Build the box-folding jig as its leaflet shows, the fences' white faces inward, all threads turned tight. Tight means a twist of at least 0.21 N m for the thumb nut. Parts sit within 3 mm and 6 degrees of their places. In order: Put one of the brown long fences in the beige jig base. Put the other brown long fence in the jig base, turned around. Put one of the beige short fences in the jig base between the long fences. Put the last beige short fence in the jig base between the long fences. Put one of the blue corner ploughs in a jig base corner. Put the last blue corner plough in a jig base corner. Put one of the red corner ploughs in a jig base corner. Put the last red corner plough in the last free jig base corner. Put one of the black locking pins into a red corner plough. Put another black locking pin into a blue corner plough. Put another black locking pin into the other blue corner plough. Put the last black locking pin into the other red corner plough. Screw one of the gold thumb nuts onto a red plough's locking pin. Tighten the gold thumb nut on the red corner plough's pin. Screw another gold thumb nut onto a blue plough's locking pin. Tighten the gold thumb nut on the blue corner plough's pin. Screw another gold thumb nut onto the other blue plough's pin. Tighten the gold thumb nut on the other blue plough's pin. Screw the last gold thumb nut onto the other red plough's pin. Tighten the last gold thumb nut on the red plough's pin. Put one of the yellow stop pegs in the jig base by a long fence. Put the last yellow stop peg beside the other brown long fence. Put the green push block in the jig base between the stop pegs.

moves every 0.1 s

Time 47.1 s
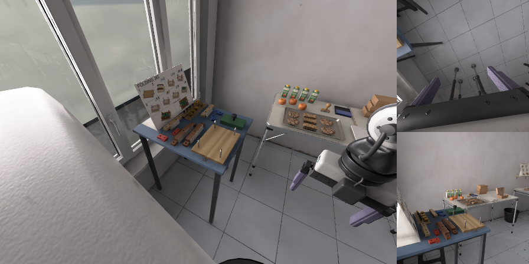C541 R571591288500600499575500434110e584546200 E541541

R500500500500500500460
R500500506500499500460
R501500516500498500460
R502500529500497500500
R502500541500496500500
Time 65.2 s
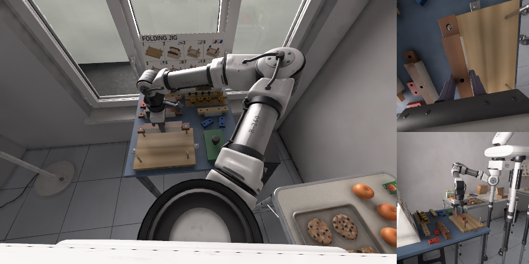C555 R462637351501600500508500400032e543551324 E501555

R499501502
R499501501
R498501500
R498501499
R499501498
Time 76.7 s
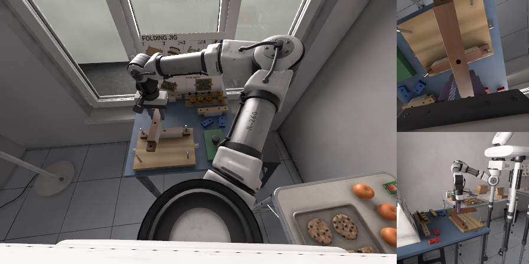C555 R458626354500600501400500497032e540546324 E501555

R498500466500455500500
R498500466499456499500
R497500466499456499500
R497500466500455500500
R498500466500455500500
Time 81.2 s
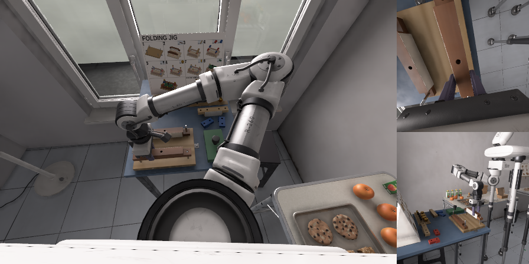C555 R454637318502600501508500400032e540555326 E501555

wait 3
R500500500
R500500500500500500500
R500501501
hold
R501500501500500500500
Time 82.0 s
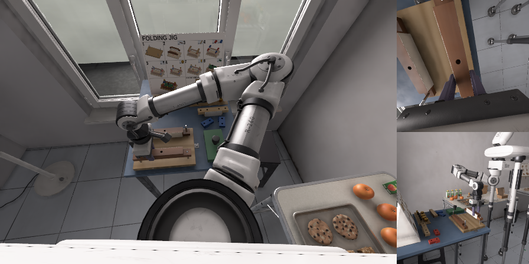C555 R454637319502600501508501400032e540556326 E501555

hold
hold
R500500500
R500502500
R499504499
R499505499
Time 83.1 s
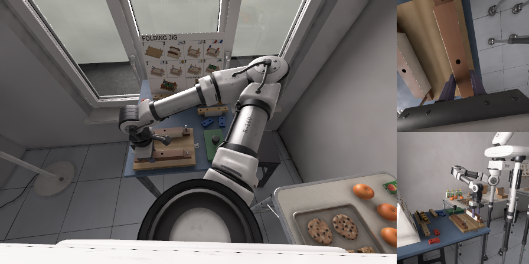C555 R454642318502600501508501400032e540558327 E501555

R500505500
R500505500
R500505500
R500505500
R500505500
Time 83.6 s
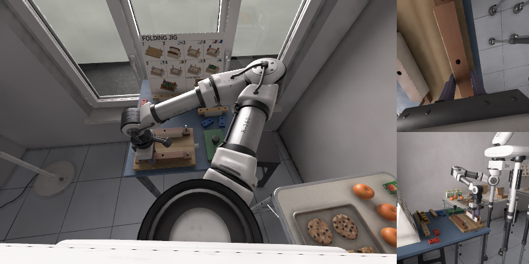C555 R454645318502600501508501400032e539559328 E501555

R500505500
R500505500
R500505500
R500504500
R500503500
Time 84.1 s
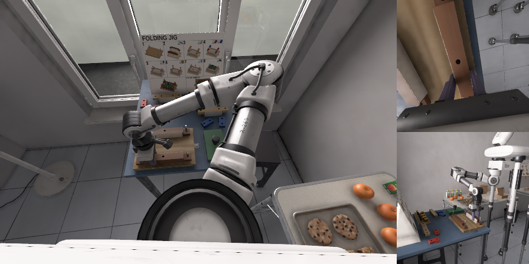C555 R454647318502600501508501400032e539561328 E501555

hold
hold
R500501500499499500513
hold
R500501500500500500500
hold
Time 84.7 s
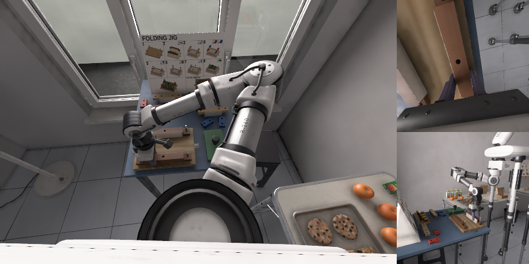C555 R454647318501600501508501400032e539561328 E501555

hold
hold
hold
hold
R500489500500500500506
R501477501
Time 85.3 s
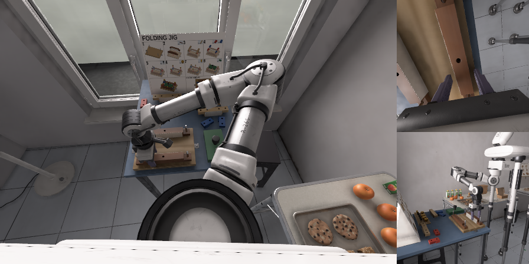C555 R454644318501600501508501400051e539560328 E501555

R506465506
R512461513e520482485
R524472525e529490480
R534487537e534498477
R540496543
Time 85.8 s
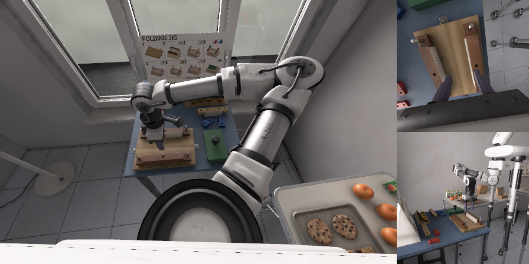C555 R467631331501600500508500400051e551554319 E501555

R540499544500499500500
R540500544
R540500543
R540500543
R540500544
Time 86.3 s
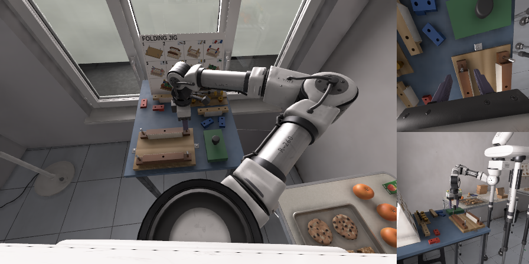C555 R489631355501600500509500400051e564556309 E501555

R540500544500499499500
R540500544
R540500543
R540500543
R538502541
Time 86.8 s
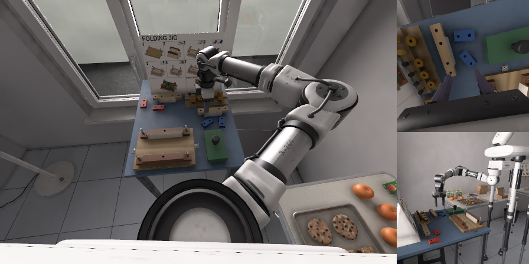C555 R512631378501600499510499400051e566560308 E501555

R533504536501499500500
R523509526
R513514515
R505513507
R501508503
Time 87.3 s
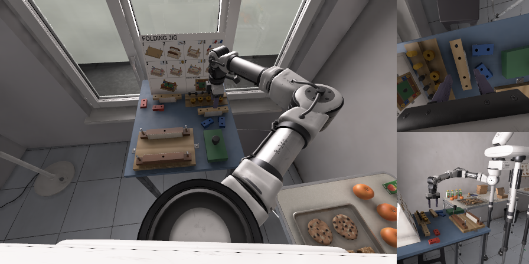C555 R521636387501600499511499401051e564564310 E501555

R499504501
hold
hold
R500500499
R500501499
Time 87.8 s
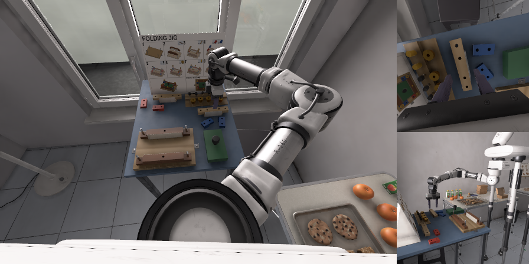C555 R521637387501600500511500401051e564565310 E501555

R500509500
R500518500
R500524500
R500526500
R500523500
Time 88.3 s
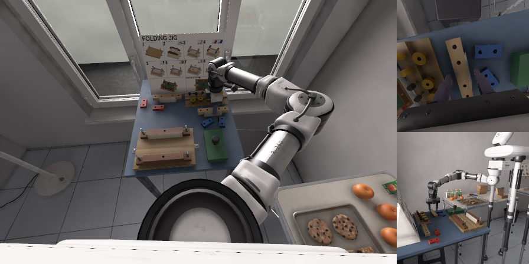C555 R521648387502600499511499401051e564570311 E501555

R500517500
R500511500
R500507499
R500503500
R500501500
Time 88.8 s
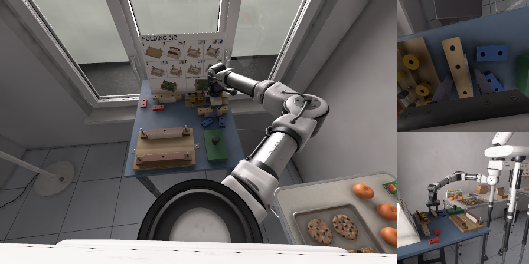C555 R521653387502600500511499401051e564573312 E501555

hold
hold
R500500500500500500467
hold
hold
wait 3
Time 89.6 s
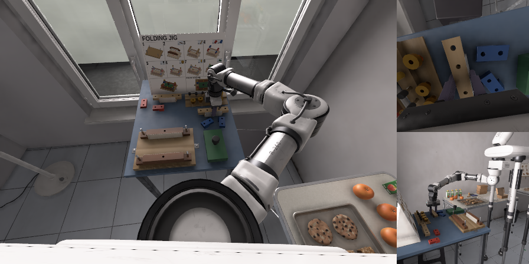C555 R521653387502600500511499401032e564573312 E501555

hold
hold
R500488500
R500475500
R500461499
R498453496499503500500
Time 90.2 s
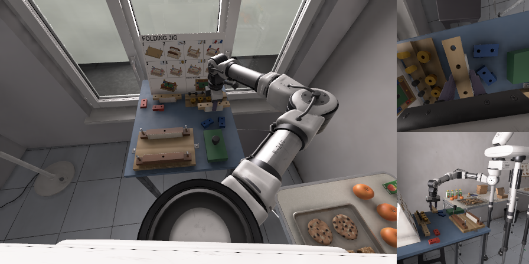C555 R520640387502600500510500401032e564568311 E501555

R490456484499515500500
R481466470500527501500
R474481459500536501500
R471494454499541501500
R470500452499543500500
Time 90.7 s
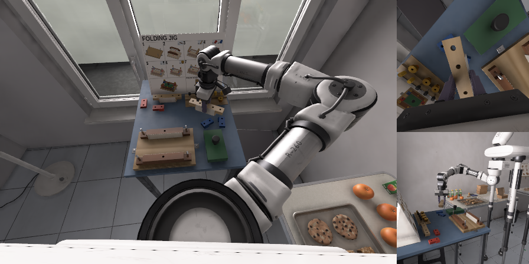C555 R508628368501600500452500412032e568555304 E501555

R470501452499543500500
R469501451500543501500e501486492
R470501452500543501500e498486495
R472503454499541500500e499493499
R475506459499537500500e500507504
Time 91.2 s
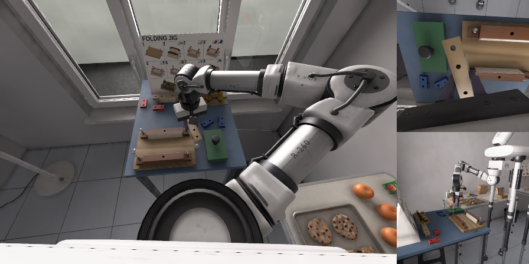C555 R492629343501600500404501472032e568548300 E501555

R482511472499526500500e499512507
R489515484499515500500e498508507
R495514493500507500500e498505505
R498509497e500503502
R500504500e500503501
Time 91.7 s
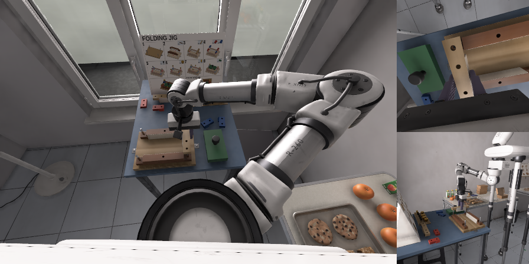C555 R488635337501600500400501492032e567551303 E501555

Re500501500
hold
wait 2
R500500500
R500501499
R500503499
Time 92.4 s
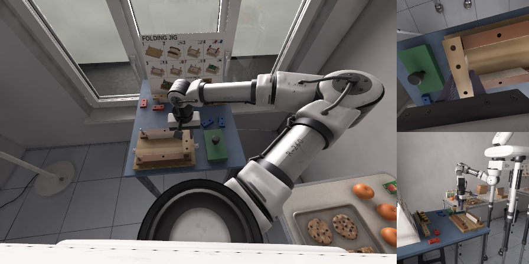C555 R488635337501600500400501492032e567552303 E501555

R500504500
R500505501
R500505500
R500504500
R500504500
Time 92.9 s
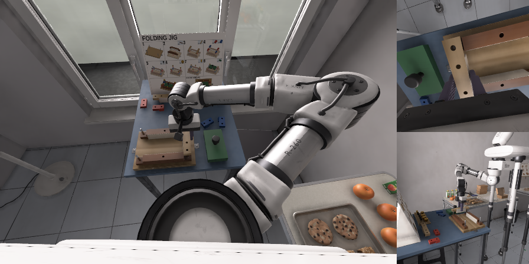C555 R488637337501600500400501492032e567553304 E501555

R500504500
R500504500
R500505500
R499505500
R499503500
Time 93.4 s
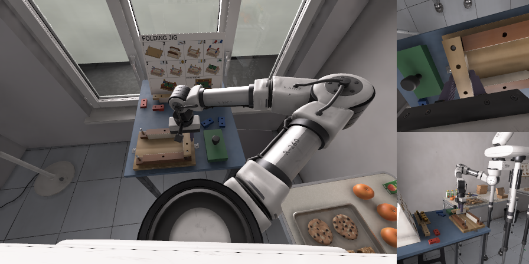C555 R488640337501600500400501492032e567554305 E501555

R500502500
R500502500
R500502500
hold
hold
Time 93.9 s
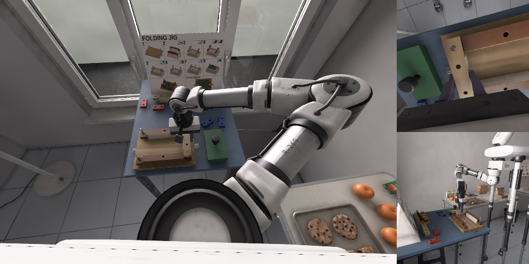C555 R488641337501600500400501492032e567555305 E501555

hold
R500501500
R500503500
R500505500
R501505500
R501505500
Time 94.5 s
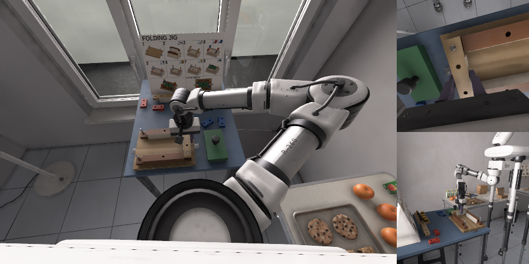C555 R488643337501600500400501492032e567556305 E501555

R500505500
R500505500
R500505500
R500505500
R500505500
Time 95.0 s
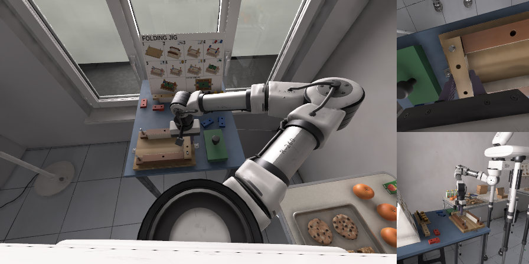C555 R488646337502600500400502492032e567557306 E501555

R500505500
R500504500
R500502500
hold
hold
R500501500500500500513
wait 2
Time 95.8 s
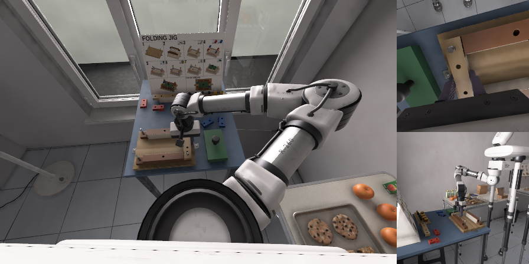C555 R488648337501600500400501492032e566558307 E501555

hold
hold
hold
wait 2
R500488500500500500506
R499476501
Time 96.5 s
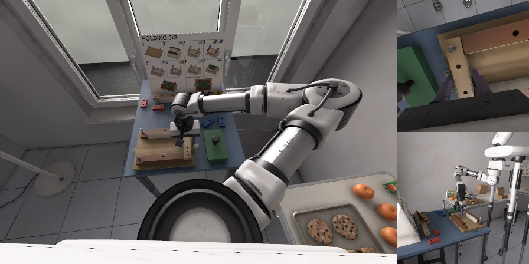C555 R488646337501600500400501492045e567557306 E501555

R497465507500496500500
R494461516500490500500
R487472533500481500500
R481487548500473500500
R478496554499469500500
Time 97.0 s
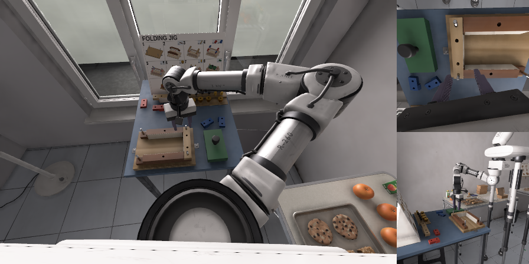C555 R483631351501600500406501466051e561553311 E501555

R477499555500468500500
R477500556501468501500
R478500556501468500500
R478501556501468500500
R477501556501468500500
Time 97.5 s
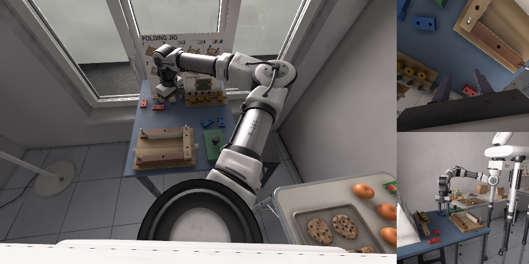C555 R471630381501600499442500418051e541560327 E501555

R478501556501468500500
R478501556501468500500
R479503554501470500500
R481506548501473500500
R487511534502481499500
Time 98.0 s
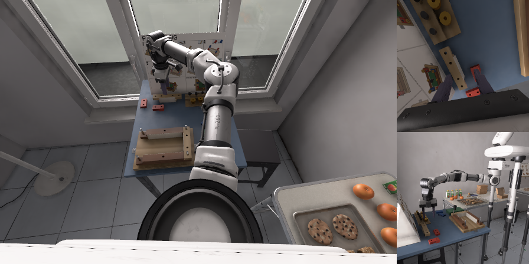C555 R460631409501600498496498400051e512568337 E501555

R493515520502489499500
R498513509501495500500
R500509503
R500505501
hold
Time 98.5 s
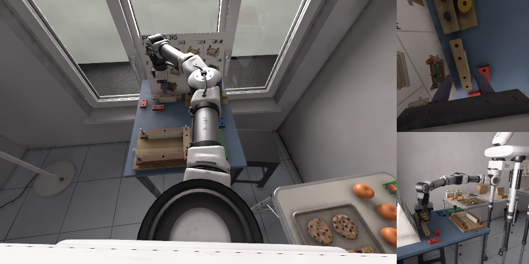C555 R458637414501600499506499400051e505572338 E501555

hold
hold
R500508500
R500518500
R500525500
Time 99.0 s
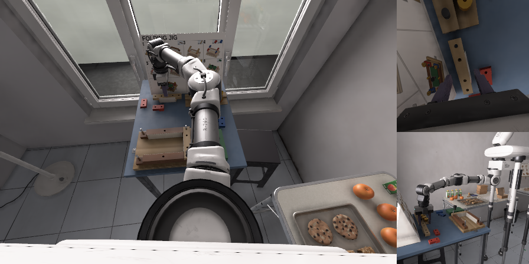C555 R458642414501600499506499400051e505574338 E501555

R500526500
R500522500
R500517500
R500511500
R500507500
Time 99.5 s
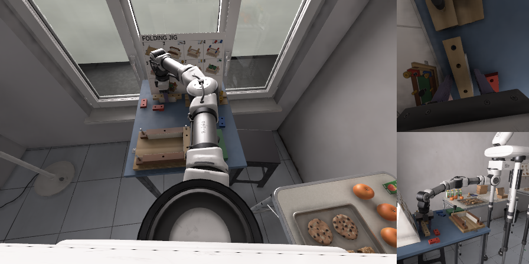C555 R458652414501600499506499400051e503579338 E501555

hold
R500501500
hold
hold
R500500500500500500467
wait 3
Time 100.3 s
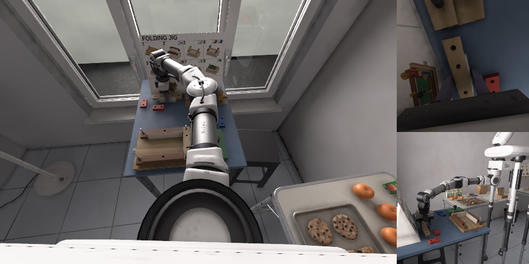C555 R458652414501600499506499400034e503580338 E501555

hold
hold
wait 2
R500489500
R500476500
R500461500
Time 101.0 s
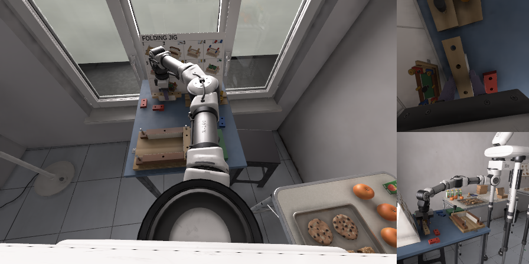C555 R458647414501600499506499400032e504577338 E501555

R500452497500498500500
R497452486500492500500
R494458472500485500500
R491474457500477499500
R489490447499470500500
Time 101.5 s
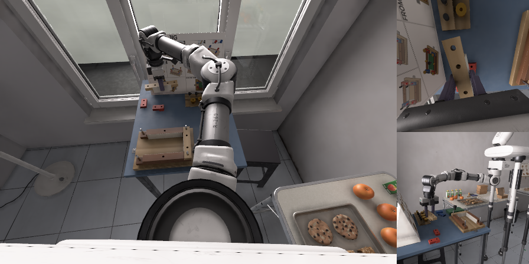C555 R455625403502600501527500404032e515564337 E501555

R488499442499468500500
R487500442499468500500
R487500441499467500500
R487501441499467500500
R487501442499468500500
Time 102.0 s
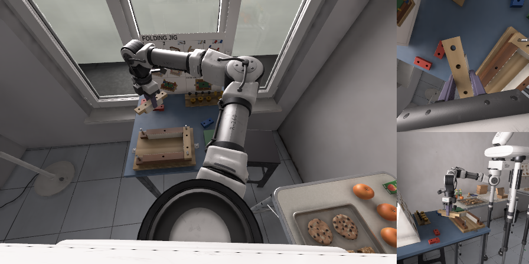C555 R448625372501600501578500437032e528561333 E501555

R487500442499468500500
R487500441499467500500
R488502442499467499500
R488507447499470499500
R489512454499475500500
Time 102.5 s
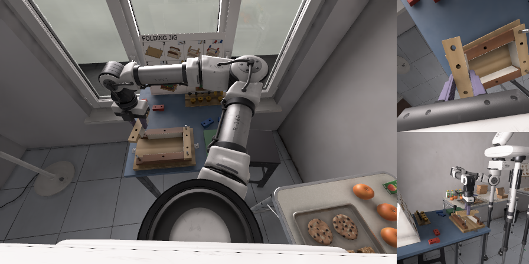C555 R441626342502600501600498491032e529560332 E501555

R493518470499483500500
R497520485499491500500
R499515495
R499509499
R499504500
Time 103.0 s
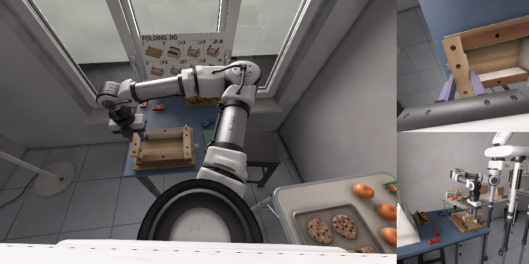C555 R439634333502600500600498508032e527565333 E501555

hold
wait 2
R501501499
hold
R500503499
R500504500
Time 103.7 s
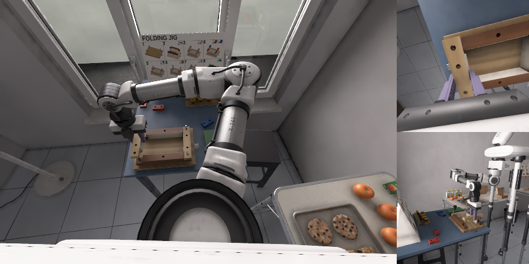C555 R439635333502600500600498508032e527565334 E501555

R500505500
R500504500
R500504500
R500505500
R500505500
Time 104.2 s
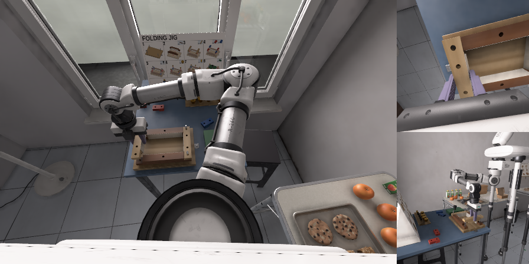C555 R439638333502600500600498508032e527567334 E501555

R500505500
R500504500
R500504500
R500503500
R500503500
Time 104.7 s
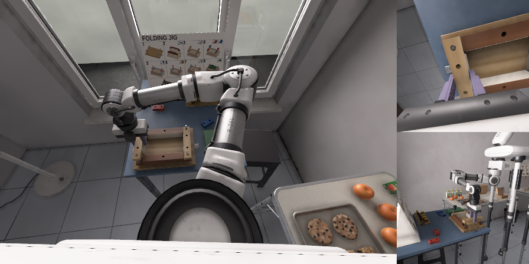C555 R439640333502600500600498508032e527568334 E501555

R500502500
R500502500
R500502500
hold
hold
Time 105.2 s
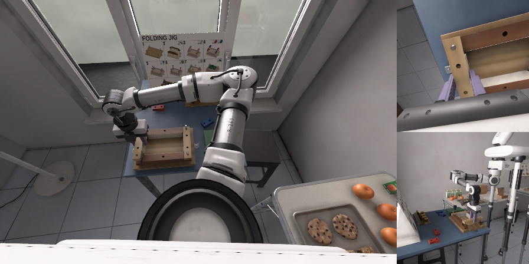C555 R439641333502600500600498508032e527568334 E501555

R499501500501501500500
R499501500501502500500
hold
R499500500
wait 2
R500500500500499501500
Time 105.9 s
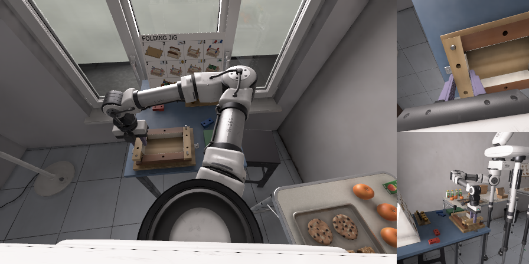C555 R439642333502600500600498507032e527568334 E501555

R501500500500498501500
R502499500500498500500
R502499500500498500500
hold
R502500500500498499500
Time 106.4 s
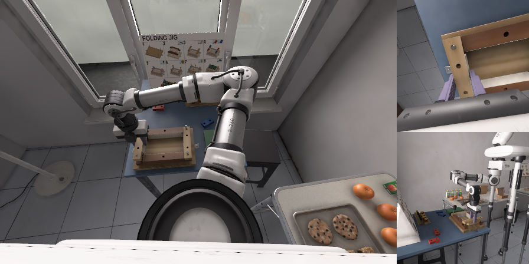C555 R439641333501600501600499509032e528568334 E501555

R501500500500499499500
hold
R501500500500501500500
R500501500
hold
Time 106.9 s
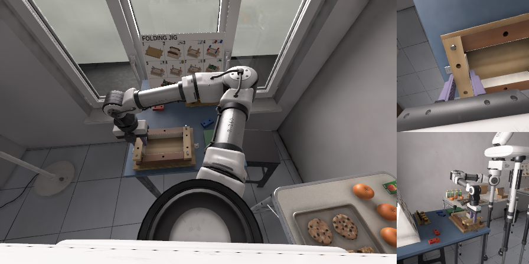C555 R439642333501600501600499508032e527568334 E501555

R500500500
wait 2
R500501500501500499500
R500503500502500498500
R500504500502500498500
R500505500
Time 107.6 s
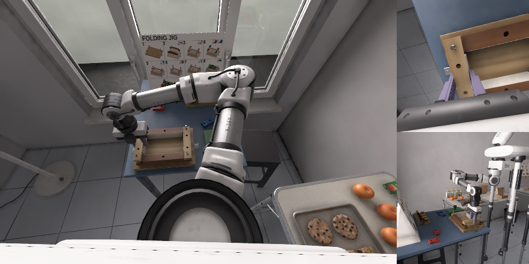C555 R439643333504600503600496508032e526568334 E501555

R500505500
R500505500
R500506500
R500507500
R500500500
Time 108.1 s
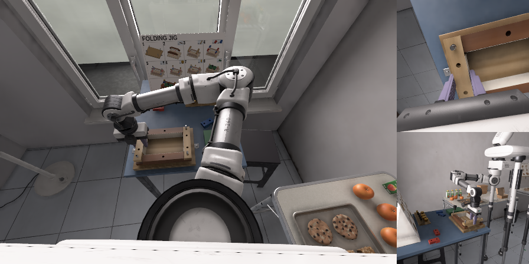C555 R439645333504600503600496508032e525569335 E501555

hold
hold
hold
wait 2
R500499501501500500500
R500498501502500500500
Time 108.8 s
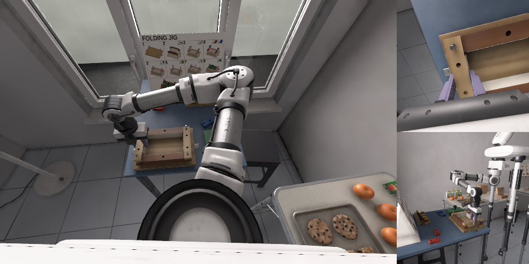C555 R439644333504600503600496508032e525568335 E501555

R500498501502500500500
R500498501502500500500
R500498501503500500500
hold
R500499501502500501500
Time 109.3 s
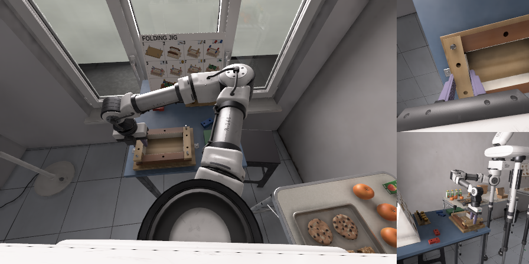C555 R439644333504600507600496508032e525567335 E501555

R500498501502500501500
R500498501502500500500
hold
hold
R499503500500501500500
